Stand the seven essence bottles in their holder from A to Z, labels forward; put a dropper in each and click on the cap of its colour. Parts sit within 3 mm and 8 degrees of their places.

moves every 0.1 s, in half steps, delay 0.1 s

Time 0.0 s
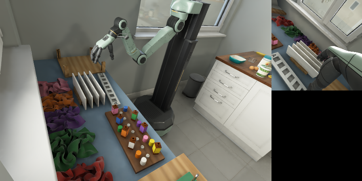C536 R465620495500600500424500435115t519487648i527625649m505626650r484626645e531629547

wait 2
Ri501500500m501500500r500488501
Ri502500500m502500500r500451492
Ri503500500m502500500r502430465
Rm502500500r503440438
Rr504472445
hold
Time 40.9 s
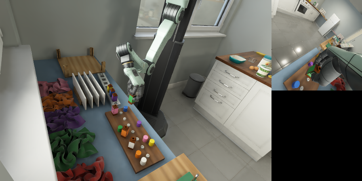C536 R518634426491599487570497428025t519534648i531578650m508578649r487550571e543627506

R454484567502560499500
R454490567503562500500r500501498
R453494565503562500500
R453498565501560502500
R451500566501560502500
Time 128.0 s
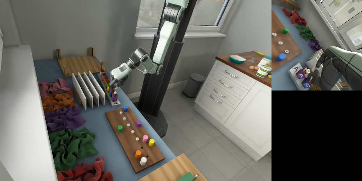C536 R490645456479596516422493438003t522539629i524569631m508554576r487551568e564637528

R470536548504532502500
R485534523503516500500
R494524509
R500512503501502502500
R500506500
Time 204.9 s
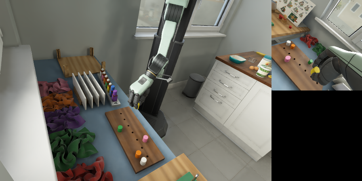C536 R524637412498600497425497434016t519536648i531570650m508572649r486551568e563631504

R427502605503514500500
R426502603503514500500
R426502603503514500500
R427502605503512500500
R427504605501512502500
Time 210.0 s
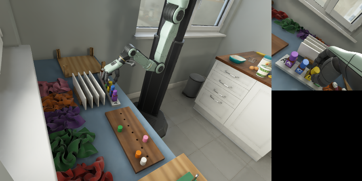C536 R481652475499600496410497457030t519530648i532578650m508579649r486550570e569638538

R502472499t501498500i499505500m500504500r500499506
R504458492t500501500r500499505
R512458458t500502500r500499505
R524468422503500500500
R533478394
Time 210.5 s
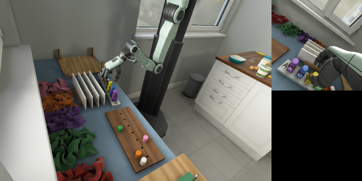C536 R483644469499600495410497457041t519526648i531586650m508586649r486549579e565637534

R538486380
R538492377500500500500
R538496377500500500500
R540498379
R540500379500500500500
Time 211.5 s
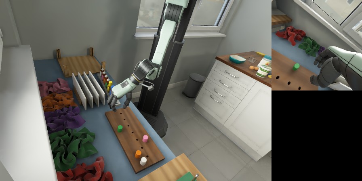C536 R504644403498600500409498458040t519527649i531586650m508586649r486549580e556626495

R523558428
R511558460
R502546486
R499526498
hold
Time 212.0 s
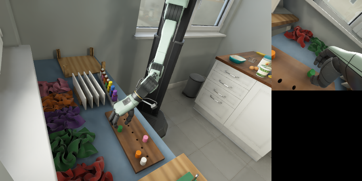C536 R508658389498600499409498458040t519527649i531586650m508586649r486549580e557621487

R500502503
hold
hold
R498500501
hold
R498500501
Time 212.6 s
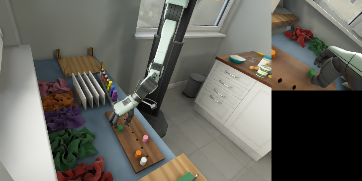C536 R508658389498600499409498458040t519527649i531586650m508586649r486549580e557622487

hold
hold
hold
R500510500t500503500i500498500m500497500
R499520498501498502500t500505500i500496500m500496500
R499526498
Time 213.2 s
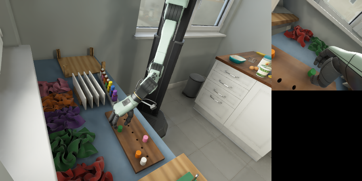C536 R508660389498600499409498458038t520528649i531585650m508584649r486549580e557622488

R500526500t500504500i500496500m500496500
R500520500t500504500i500496500m500496500
R500512500t500504500i500496500m500496500
R500506500t500504500i500496500m500496500
R500504500t500504500i500496500m500496500
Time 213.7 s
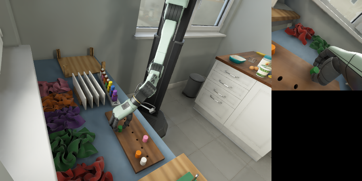C536 R507665389497600499410497457025t520535649i531578650m508578649r486549580e558622488

Rt500504500i500496500m500496500
Rt500499500i500496500m500496500
Rt500501500i499500500m500501500
Rt500508498i499498499m500498499r500500499
Rt501517495i499495498m500496498r500500496
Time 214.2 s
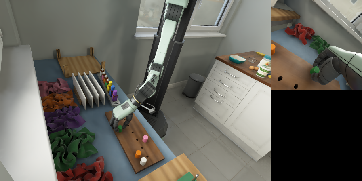C536 R507665389497600499410497457021t520536649i530575650m508575650r486549580e558622489

Rt502520494i499491498m500492497
R502500499t502517495m500491497r500500496
Ri499490497m499490496r500500497
R502500499r500500497
Rr500501497
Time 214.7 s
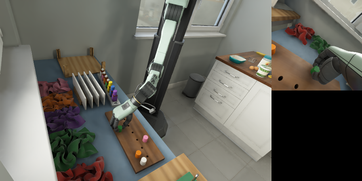C536 R508665389497600499410497457017t519539648i531575650m508574649r486549574e558622488

Rt503517495m500492497r500501497
hold
R500488500r500501497
R500466503
R496438512
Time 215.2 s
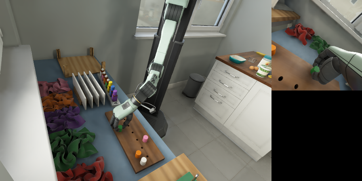C536 R508663389497600499410497457017t519539648i531574650m508574649r486550570e558622488

R489416530r500501498
R480412555
R471424587
R464442609500500500500
R461460618
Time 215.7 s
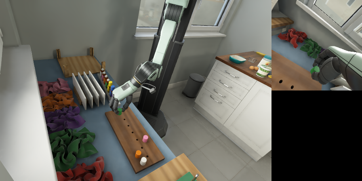C536 R503642404497600498410496457017t520539648i531574650m508574649r486552567e556625493

R458474625
R458486628
R458494628
R458498628
R458502628500502500500
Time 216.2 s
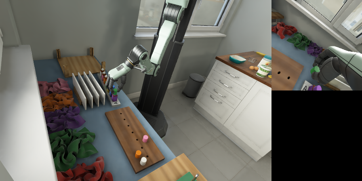C536 R492637438497600497410496457017t520539648i531574650m508574649r486552567e556632512

R458504628
R458506625
R461508618
R463510611501500502500
R464516606
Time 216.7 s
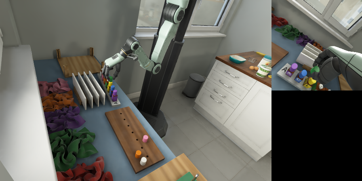C536 R481638472497600496410496457017t520539648i531574650m508574649r486552567e560637530

R472524586
R484534550
R494536519
R500526503
R500512500
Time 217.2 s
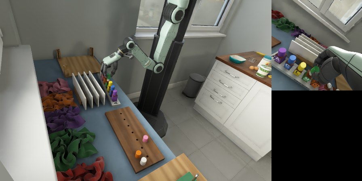C536 R476646487497600496410495457017t520539648i531574650m508574649r486552567e567638538

hold
hold
hold
Rt503519494i498490497m500491497
R502502499t504527490i498486495m499488494
R502506499502500499500t504528489m499487494
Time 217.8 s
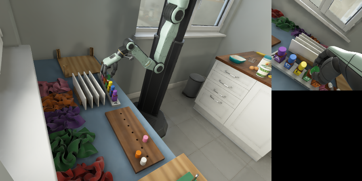C536 R476647487496600497410495457016t520539648i531574650m508574649r486552567e568638538

R502510499t504529489i497485495m499486494
R499510498i497485495
R500510500
R501512502
R500512500
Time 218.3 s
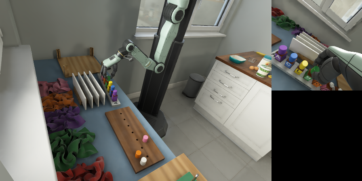C536 R476649487497600498410496457016t520539648i531574650m508573649r486552567e569638539

R500510500
R500512500
R500512500
R500510500
R500510500
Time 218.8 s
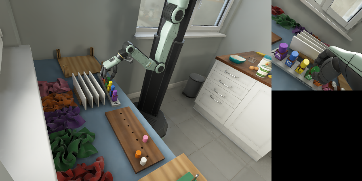C536 R476652487497600498410496457015t520539648i531574650m508573649r486552567e571638539

R500514500
R500520500
R500524500502500499500
R500526500
R499502498500500500500
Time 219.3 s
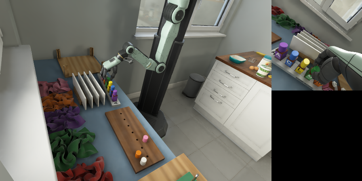C536 R476653487496600497410495457015t520539648i531574649m508573649r486552567e572638540

R500500500502500499500
hold
hold
hold
hold
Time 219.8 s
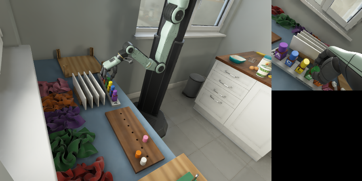C536 R476653487496600498410495457015t520539648i531574650m508573649r486552567e571638540

R502504499t502527490i498487496m500488495
Rt501512496i499494498m500495498
R500504500500500497500t500499500i499500500m499500500
R500504500i500501500m500501500
R500502500i500501500
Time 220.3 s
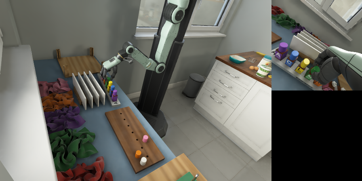C536 R476653487497600498410496457018t520537648i531575650m507574649r486552567e571638540

Rt501500500i500501500m500501500
R500498500t500499500i500502500m500502500
R502496499t500494500i500506500m500506500r500499502
R500492500t500489500i500510500m500511500r500498506
R500488500t500491500i500508500r500497508
R500474500i500504500m500505500r500498508
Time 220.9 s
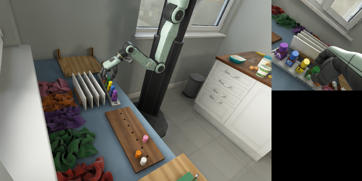C536 R476652487497600498410497457031t520531649i531582650m508581649r486550570e571638539

R504462492r500499506
R517468458500496500500
R532480421500492500500r500500502
R543490398502490499500
R549494389502490499500
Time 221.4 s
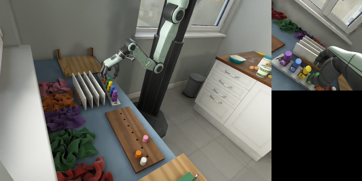C536 R480645478497600498411496455041t520526648i531586650m508586649r486548579e566637536

R550496387500490500500
R549498385497488500500
R549500385499488498500
R549500385499488498500
R549500385497488500500
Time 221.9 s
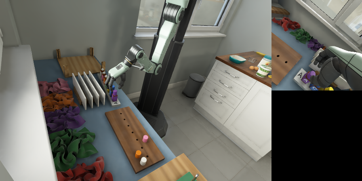C536 R493644447497600499416497446041t520526649i531586650m508586649r486548579e561636525

R550498387497490500500
R550498387499490498500
R549500385499488498500
R549500385499488498500
R549500385497488500500
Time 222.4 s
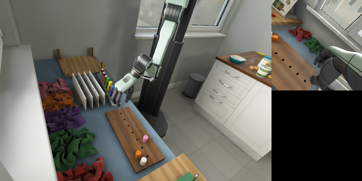C536 R507644415498600499422498438041t520526649i531586650m508586649r486548579e558631506

R549500385497488500500
R550502387497490500500
R547506386497490500500
R547510386497488500500
R544514393497490500500
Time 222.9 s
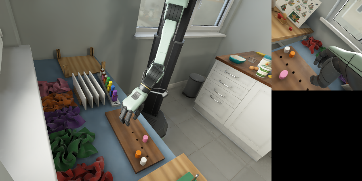C536 R521645383498600499429498430041t520526649i531586650m508586649r486548579e559621485

R540518401497490500500
R537528413497490500500
R532540424497492500500
R519546447
R509544474497498500500
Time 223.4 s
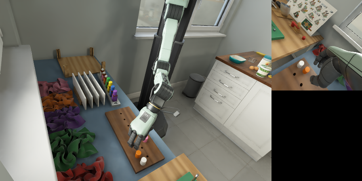C536 R532652357499600500435499424041t520526649i531586650m508586649r486548579e561607468

R500532493
R496514501
hold
hold
hold
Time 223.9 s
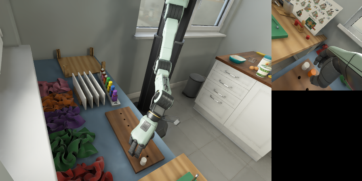C536 R533658354499600499436498423041t520526649i531586650m508586649r486548579e562605466

hold
hold
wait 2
R498510501498500501500t500502500i500498500m501499500
R498520501t500505500i500495500m501496500
R498526501
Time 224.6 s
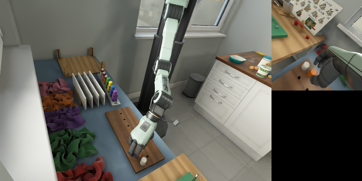C536 R533660354498600498436497423039t520527649i531585650m508585649r486548579e562605466

R500526500t499504500i500495500m500496500
R500520500t499503500i500495500m500496500
R500512500t500503500i500495500m500496500
R500506500t500504500i500495500m500496500
R501504502t500504500i500495500m500496500
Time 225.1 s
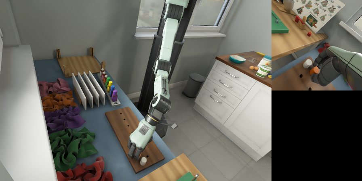C536 R533665354498600498436497423026t519533649i531577650m509579649r486548579e562605466

Rt500504500i500495500m500496500
R500500500t500499500i499500500m500496501
Rm500496501
Rm500495500
Rt501505499i500497499m500499499
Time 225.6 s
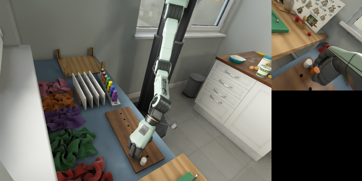C536 R533665354498600498436497423021t519534649i530575650m509573650r486548579e562605466

Rt501512498i500494499m499497498r500500498
R500496500t501511498r500500496
R498478501t501511497m499496498
R498456504t501511497i499493498m500495498r500500496
R493432517500502500500t501512497r500500497
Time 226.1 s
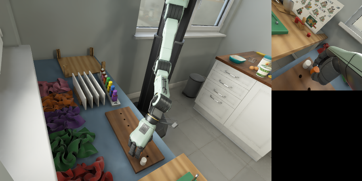C536 R532662354498600498436497423017t520537648i531574650m508573649r486548575e562606467

R485416535t501513496i498491497m500494497r500501497
R476422556501504502500t501515496i498491497m500493497r500501497
R467438572501506502500t502517495i498490497m500492497r500501497
R461452586502508499500r500501497
R454462601502510499500r500501497
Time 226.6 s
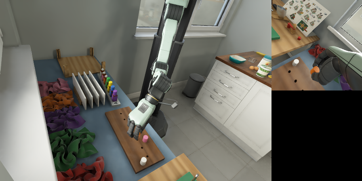C536 R527643368497600496433495426017t519537648i531573650m508572649r486550570e561613474

R450472613503510500500r500501498
R446484618504510499500
R445492620504510499500
R446498618503510500500
R448500620503512500500
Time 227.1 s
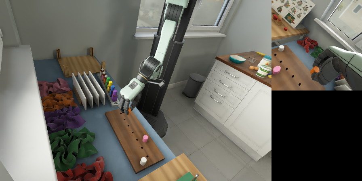C536 R513637399497600497427496432016t519537648i531573650m508572649r486551568e557625492

R446500621503512500500
R445502620503510500500
R446502618503510500500
R445502620503512500500
R446500621502512499500
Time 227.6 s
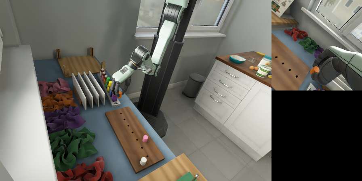C536 R499637432497600497420495440016t519537648i531573650m508572649r486551568e557633513

R446500621502510499500
R446502618503510500500
R446502618503512500500
R445502620503512500500
R446506618503512500500
